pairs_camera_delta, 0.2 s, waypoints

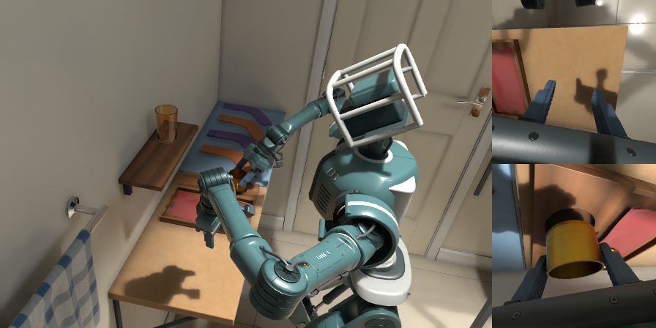R -26 48 1536, -64 71 28, 30 57 -76, 68. L -79 185 1101, -4 69 73, -44 64 -63, 50. Base. Camera 992, 8 -82 -57

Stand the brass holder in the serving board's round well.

R: position x=+0 y=+4 z=+2 grip=-10 | L: position x=+0 y=+0 z=+0 | base forward=+0 left=+0 turn_left=+0.0
